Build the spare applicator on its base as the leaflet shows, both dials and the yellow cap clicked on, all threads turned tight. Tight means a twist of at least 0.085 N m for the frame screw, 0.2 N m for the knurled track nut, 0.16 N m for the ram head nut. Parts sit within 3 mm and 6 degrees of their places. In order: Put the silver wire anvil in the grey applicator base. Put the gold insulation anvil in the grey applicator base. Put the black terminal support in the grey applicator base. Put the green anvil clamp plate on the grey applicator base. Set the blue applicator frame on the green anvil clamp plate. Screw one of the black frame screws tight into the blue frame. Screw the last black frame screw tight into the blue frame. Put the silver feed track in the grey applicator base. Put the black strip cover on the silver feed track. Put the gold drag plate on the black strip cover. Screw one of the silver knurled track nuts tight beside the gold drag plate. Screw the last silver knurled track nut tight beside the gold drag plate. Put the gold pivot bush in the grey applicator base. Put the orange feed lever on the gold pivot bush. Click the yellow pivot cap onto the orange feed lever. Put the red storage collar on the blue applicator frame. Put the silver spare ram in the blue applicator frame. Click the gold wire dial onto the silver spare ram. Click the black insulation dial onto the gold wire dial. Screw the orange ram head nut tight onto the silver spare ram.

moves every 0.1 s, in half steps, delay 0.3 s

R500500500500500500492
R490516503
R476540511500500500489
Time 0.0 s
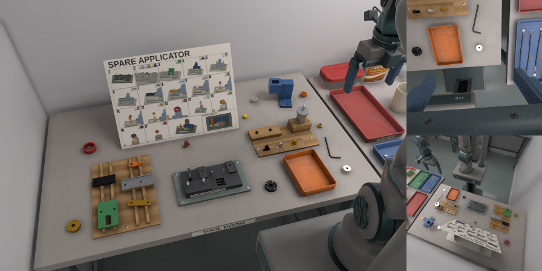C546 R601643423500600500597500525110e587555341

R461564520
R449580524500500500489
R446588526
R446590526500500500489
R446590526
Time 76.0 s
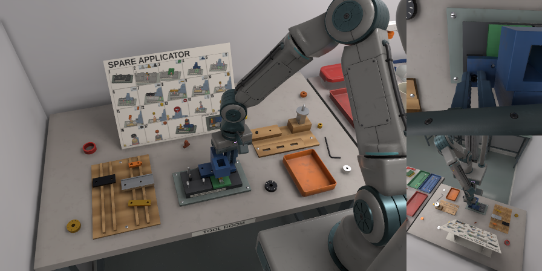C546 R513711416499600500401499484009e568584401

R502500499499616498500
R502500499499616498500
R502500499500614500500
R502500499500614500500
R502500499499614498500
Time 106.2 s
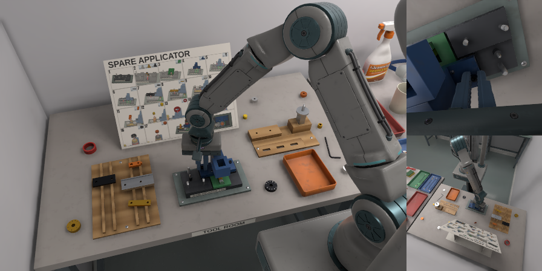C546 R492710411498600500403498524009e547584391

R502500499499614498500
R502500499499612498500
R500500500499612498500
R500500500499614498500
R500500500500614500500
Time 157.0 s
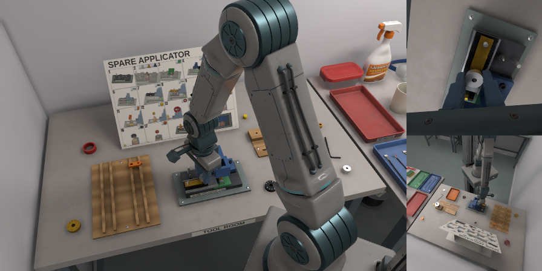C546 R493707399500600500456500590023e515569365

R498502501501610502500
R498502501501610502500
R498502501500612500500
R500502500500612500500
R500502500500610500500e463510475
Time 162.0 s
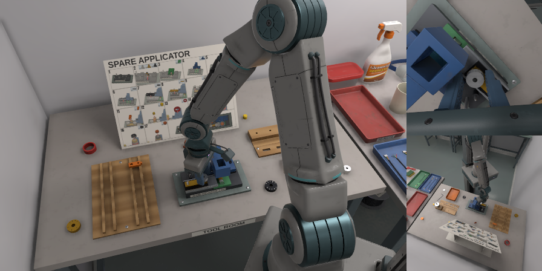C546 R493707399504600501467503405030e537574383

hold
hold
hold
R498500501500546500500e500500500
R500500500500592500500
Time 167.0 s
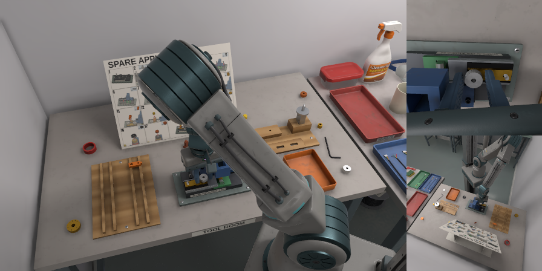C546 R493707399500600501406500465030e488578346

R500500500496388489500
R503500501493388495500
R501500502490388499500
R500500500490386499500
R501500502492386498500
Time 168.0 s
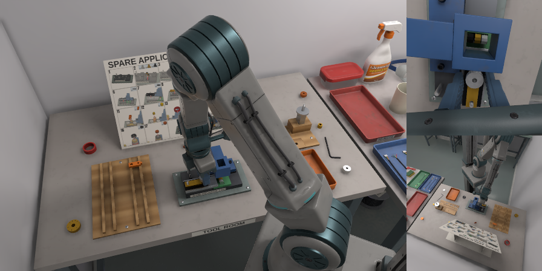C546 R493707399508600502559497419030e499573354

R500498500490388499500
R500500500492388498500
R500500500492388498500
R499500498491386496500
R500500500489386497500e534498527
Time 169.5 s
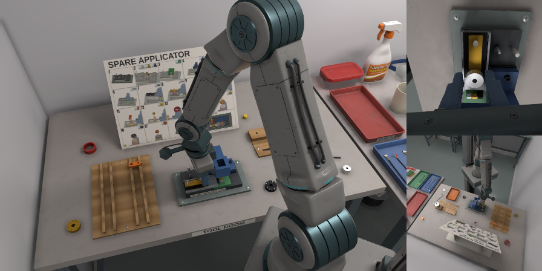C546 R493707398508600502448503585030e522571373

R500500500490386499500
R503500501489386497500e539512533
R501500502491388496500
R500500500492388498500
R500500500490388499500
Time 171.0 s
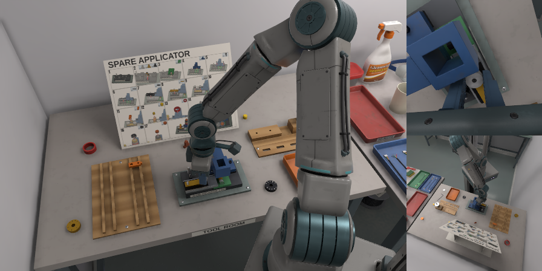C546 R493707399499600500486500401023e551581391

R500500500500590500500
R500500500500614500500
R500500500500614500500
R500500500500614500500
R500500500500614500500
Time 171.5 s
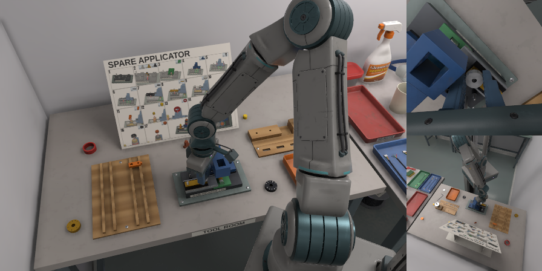C546 R493707398499600500439500421023e545578388

R500500500500614500500
R500500500500614500500
R500500500500614500500
R500500500500612500500
R500500500500612500500
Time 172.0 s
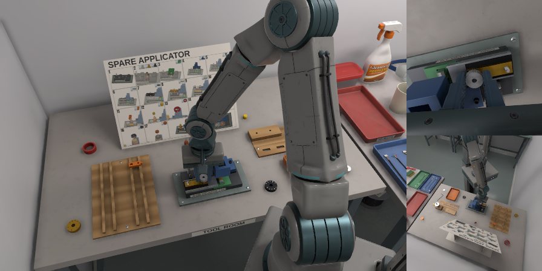C546 R493707398499600500401499511023e535573380

R500500500500614500500
R500500500500614500500
R500500500500614500500
R500500500500612500500
R500500500500612500500
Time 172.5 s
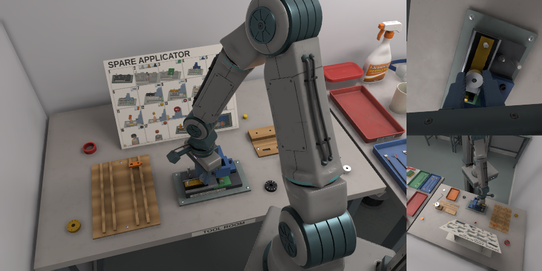C546 R493707399500600500457500590023e527571374

R500500500500614500500
R500500500500614500500
R500500500500612500500
R500500500500612500500
R500500500500612500500
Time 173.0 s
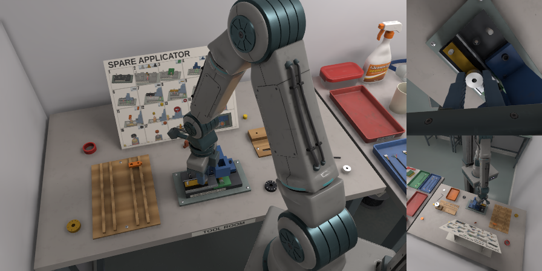C546 R493707399500600500555500584023e519570369

R500500500500614500500
R500500500500614500500
R500500500500612500500
R500500500500612500500
R500500500500612500500
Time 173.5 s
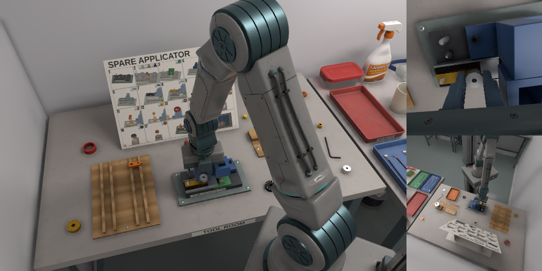C546 R493707399500600500600500497023e512570364

R500500500500614500500
R500500500500614500500
R500500500500612500500
R498500501500612500500e473508481
R498500501500614500500
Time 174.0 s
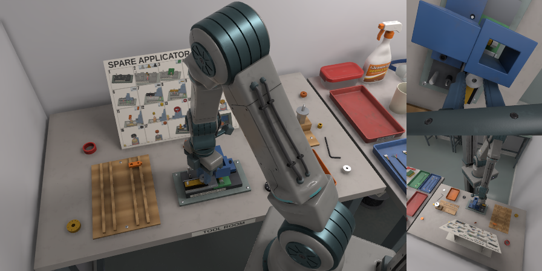C546 R493707399500600500550500413023e504571358

R498500501500614500500
R498500501500612500500
R498500501500612500500
R498500501500614500500
R498500501500606500500
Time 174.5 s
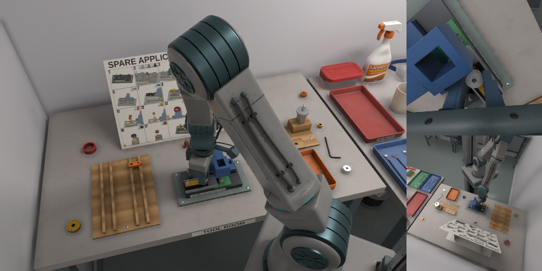C546 R493707399500600500452500412023e496574352

R498500501500568500500
hold
hold
hold
R500500500500498500510
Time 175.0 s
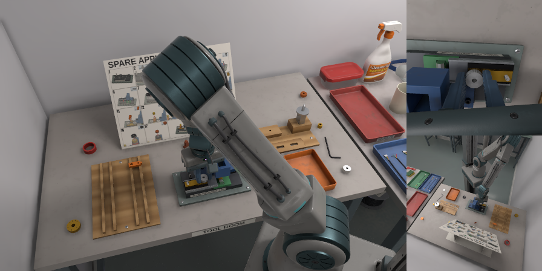C546 R493707399500600500406500465023e489578347

R500500500500498500507
hold
hold
R500500500500476496500
R500502500501432486500
R501500502500398484500
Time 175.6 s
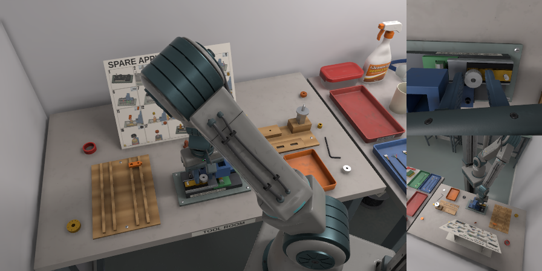C546 R493707399500600501407500464030e489577347

R500500500496388489500
R503500501493388495500
R501500502492388498500
R500500500490386499500
R500498500489386497500
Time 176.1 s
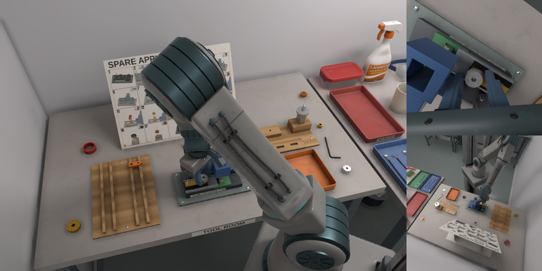C546 R493708399508600503453506412030e491576348

R500500500491388496500
R498500501492388498500
R500500500490388499500
R501498502489388497500
R500500500489388497500
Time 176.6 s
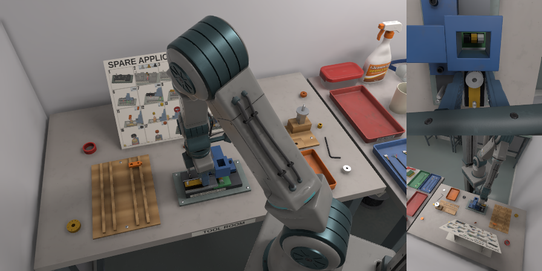C546 R493708399508600503551498414030e500573355

R497500499490388499500
R498500501490388499500
R500500500492388498500e534496527
R500500500491388496500
R502500499489388497500
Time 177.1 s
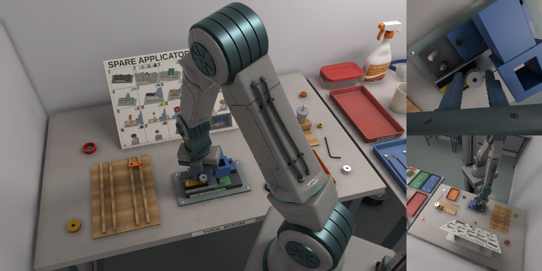C546 R493708399508600502600492498030e508571362

R500500500489388497500
R500500500490388499500
R499500498492386498500
R501500497492386498500
R502500499489388497500
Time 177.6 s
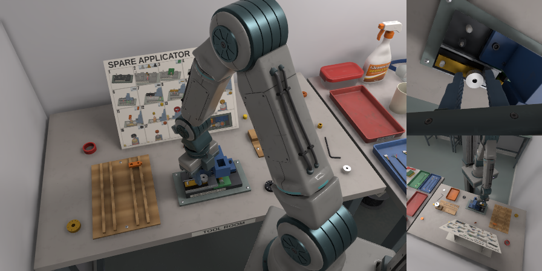C546 R493707399508600502554494584030e516571368

R502500499489388497500
R500500500490388499500
R500500500492388498500
R503500501492388498500
R502500499489388497500
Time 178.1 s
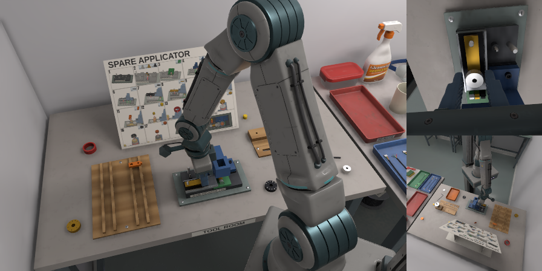C546 R493707398508600502456502590030e523571374

R500500500489388497500
R500500500492386498500
R500500500492386498500
R502500499490388499500e538516531
R501500502489388497500
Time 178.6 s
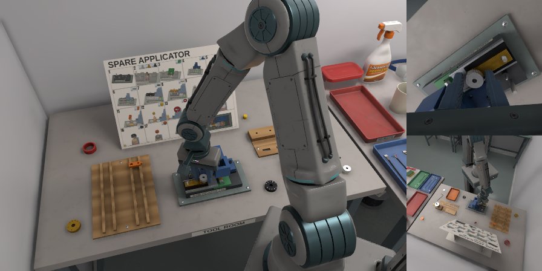C546 R493707399508600502401508510030e531573380

R501500502489388497500
R498500501490386503500
R500500500491386512500e568522530
R503500501493412516470e572526530
R500500500496456509500
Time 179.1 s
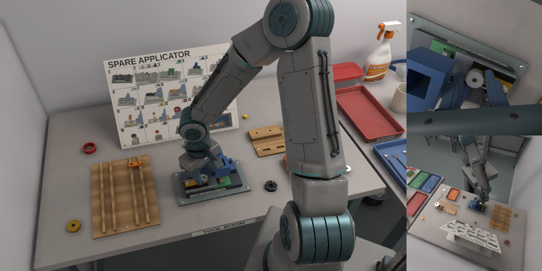C546 R493707399508600502440506421030e541578388

R498500501499488503500
hold
hold
hold
R498500501500546500500
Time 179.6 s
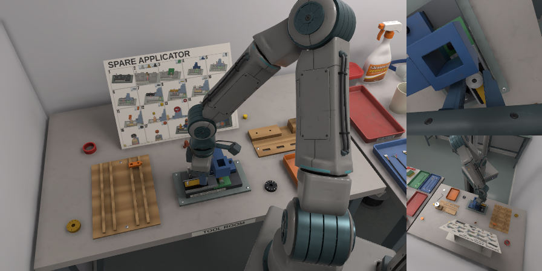C546 R493707398499600500486500401023e550581392

R498500501500592500500
R498500501500614500500
R498500501500614500500
R498500501500616500500
R498500501500616500500
R498500501500616500500
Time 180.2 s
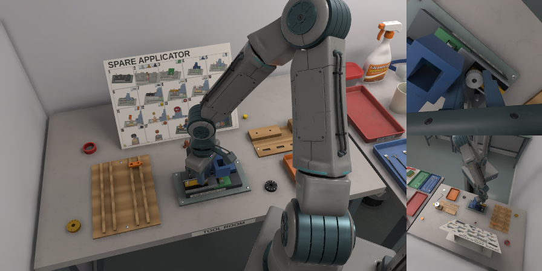C546 R493707398499600500432499427023e543577387

R500500500502614499500
R500500500502614499500
R500500500500614500500
R500500500500614500500
R500500500500614500500
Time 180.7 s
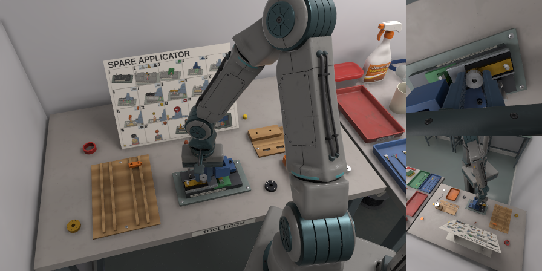C546 R493707398499600500402499520023e533572379

R500500500500614500500
R500500500500612500500
R500500500500612500500
R500500500500614500500
R500500500500614500500
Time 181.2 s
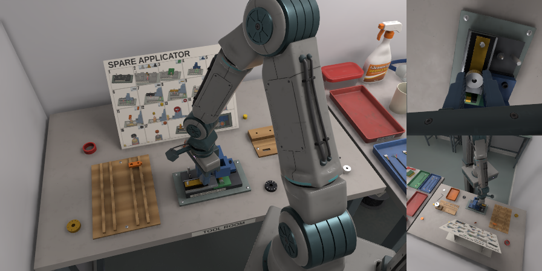C546 R492707399499600500467500594023e525570373

R500500500500612500500
R500500500500612500500
R500500500500614500500
R500500500500614500500
R500500500498612501500
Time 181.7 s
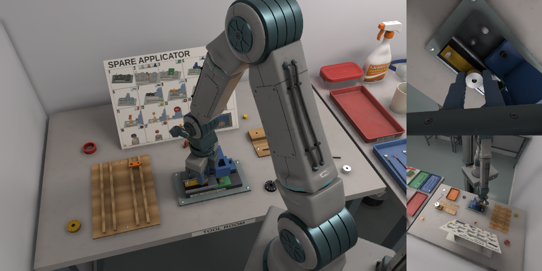C546 R493708399500600500563500578023e517570368

R500500500498612501500
R500500500500612500500
R500500500500614500500
R500500500500614500500
R499500498500612500500
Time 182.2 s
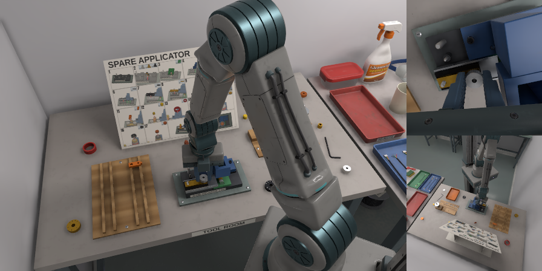C546 R493708399500600500599500487023e510570363

R499500498500612500500
R497500499500614500500
R498500501500614500500
R498500501500612500500e472510479
R498500501500614500500
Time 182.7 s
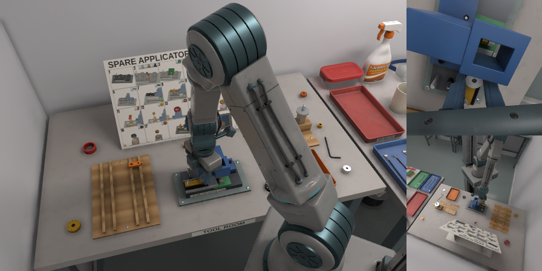C546 R493708399500600500541500409023e502572357

R498500501500614500500
R498500501500616500500
R500500500500618500500
R502502499500608500500
R501502497500570500500
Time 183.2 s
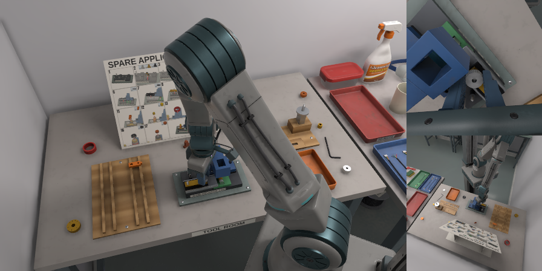C546 R493708399500600500445500416024e494575351

R499502498500530500500
hold
hold
R500502500500500500510
R500502500500500500507
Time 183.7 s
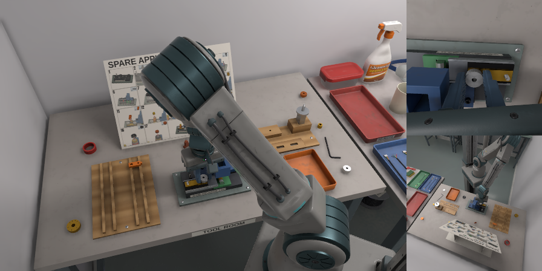C546 R493708399500600501407500464023e489578347

hold
hold
R502496499
R502474499500496500500
R502448499500488500500
